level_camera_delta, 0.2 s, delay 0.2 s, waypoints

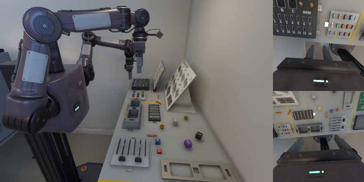R 15 181 652, 0 100 0, -9 0 -100, 110. L -61 407 1132, 0 100 1, -9 0 -100, 30. Base. Camera 536, -1 43 90, 100 2 0

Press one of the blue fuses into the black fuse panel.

R501500500500500500500 L520525463499500500487 B500500500
